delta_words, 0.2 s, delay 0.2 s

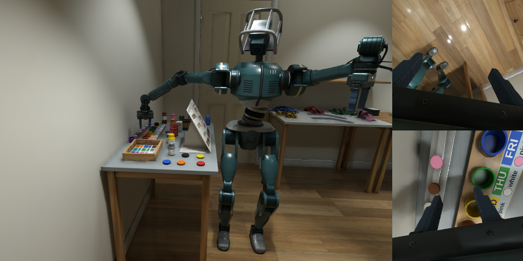R -364 446 1524, -9 98 19, 93 1 36, 53. L 590 138 781, 1 100 0, -76 0 -65, 110. Base. Camera 1299, 1 29 96, 100 -2 0

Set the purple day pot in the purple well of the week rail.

R left 29 near 68 tipaway 2 ccw 17 tipleft 1 L right 0 B500500500
